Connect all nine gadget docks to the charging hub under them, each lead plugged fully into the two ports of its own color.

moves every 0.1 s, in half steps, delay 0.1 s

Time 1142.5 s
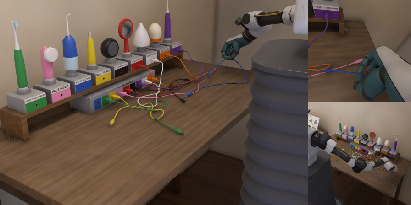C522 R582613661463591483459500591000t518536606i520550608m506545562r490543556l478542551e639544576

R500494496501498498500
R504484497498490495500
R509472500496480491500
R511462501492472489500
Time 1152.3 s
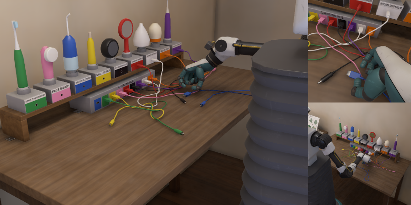C522 R533625595470589465424500565015t517525606i517568608m506544574r490541566l479539560e629573547

R494526490500502500500
R508516507
R515506515
R521502521
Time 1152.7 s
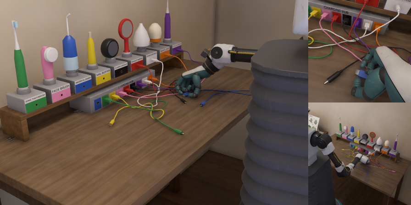C522 R531630593470589466424500565015t517525606i517568608m506544574r490541566l479539560e626575543

R519500520
hold
R504500505
hold
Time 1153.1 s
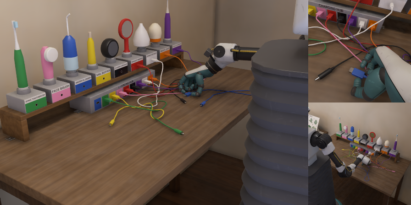C522 R534631596470589466424500565016t517525606i517568608m506544574r490541566l479539560e628573546

Ri500501500
hold
Rt500505500i500495500
R503498499i500495500
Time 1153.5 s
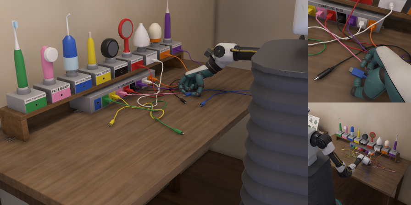C522 R534631596470589466424500565015t518526606i517568608m506544574r490541566l479539560e628573547

hold
R501500498i501495500
Rt500501500i501495500
Rt500497500i501495500
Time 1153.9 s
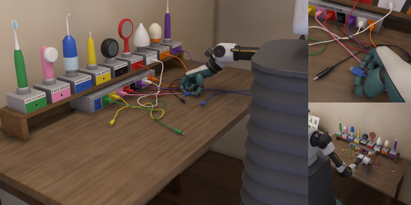C522 R534631597470589466424500565008t518530606i518563608m506544574r490541566l479539560e628573547

Ri500495500
Ri500495500
Ri500494499
Rt500499500i501494499
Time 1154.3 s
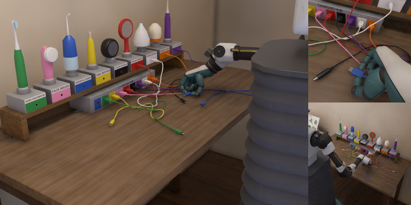C522 R534631597470589466424500565009t517527606i518559608m506544574r490541566l479539560e628573547

Ri501494499
Rt500503499i500497498
Rt500509498i501494496m500500497r500500498l500500498
Rt501514495i502490493r500500497l501500497
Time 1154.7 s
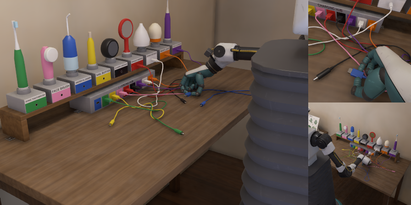C522 R534631597470589466424500565007t518528606i519556608m506544574r490541566l479539560e628573547

Rt501513495i503488493m500500497
Rt501513494i503486492m500500497r500500497l501501497
Ri503485492m500500497r500500497
Rm500500497l500500498
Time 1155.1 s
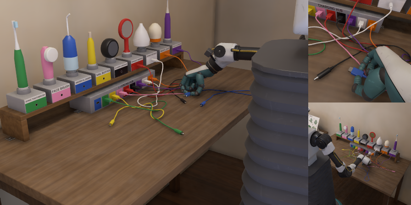C522 R534631597470589466424500565005t518531607i518558609m507544570r490540562l479540556e628573547

Rm500500497r500500497l500500498
R499498497t501515491i504482489m500500497l500500498
R497492496t502521487i505478485m500500497r500501497l500501498
R496486495i505477484m500500497l500501498
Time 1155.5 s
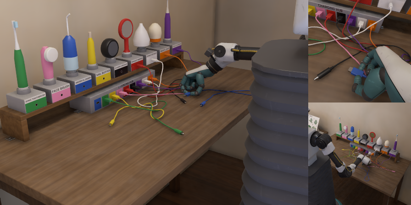C522 R534630596470589466424500566005t518531607i518558609m507544566r490540559l479540553e628573547

R496480495t502520488i505478485m500500497r500501498
R497478494t501516491i504481489r500501498l500501498
R498484495t501511494i503485492m500501498
Ri503486492l500501499
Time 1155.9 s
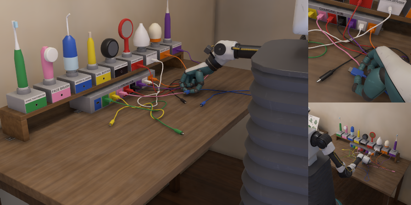C522 R534627596470589466425500566005t518531608i518558610m507544563r490542556l478541551e629573547

Rr499501499
R498496499t500511494
hold
R499494497
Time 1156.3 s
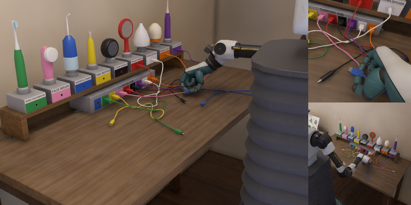C522 R533627596470589466424500566005t518531608i518558610m507545562r490543555l478542551e629573547

R499480497
R501462498
R517442498500510500500
R538436494500524500500
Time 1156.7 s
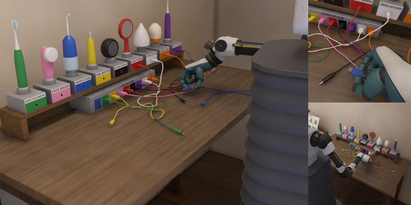C522 R534622596470589466425500566005t518531608i518558610m507545562r490543555l478542551e630572548

R559452489500538500500
R570476486502544501500t501513492i504484490r500501500
R562492487502540501500t501515491i504482488
R547498489502532501500t501517490i504480487
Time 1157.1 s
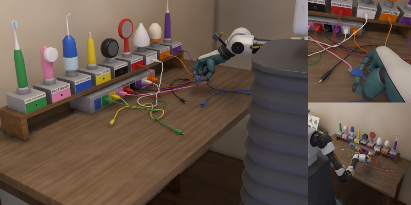C522 R545615595462589475444499583005t518531608i518558610m507545562r490543555l478542551e646568547

R523498495500518500500t502519488i505479485
Rt502521486i505477483
Rt502522486i505476482
R498500499500500500500t501519489i504479486
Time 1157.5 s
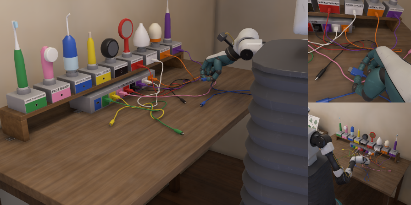C522 R550614594459589480454499589005t518531608i518558610m507545562r490543556l478542551e652567543

Rt500514492i503483489m500501499r500501499l500500499
R499498497t500510494i502486492
hold
Rm500500501l501500501
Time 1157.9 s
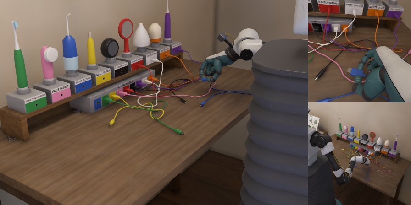C522 R550615594459589480454499589005t517532607i523558610m507546561r490544555l478542550e652567543

B500501501
Rt504510494i495487491r500499501 B502504508
B504510522
B507517537
